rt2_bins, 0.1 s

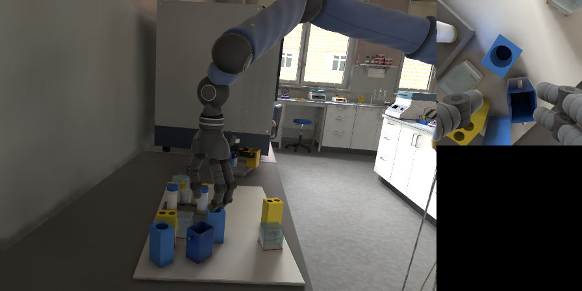R 898 62 152, 0 0 -100, -62 79 0, 57, tips 0 -41 176, 15 39 178, -15 39 178. Base. Camera 922 786 463, -6 -97 -24, -100 4 7

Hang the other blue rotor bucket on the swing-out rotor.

0 131 136 124 128 128 136 159 128 128 128 128 128 128 128 128 128 128 128 128
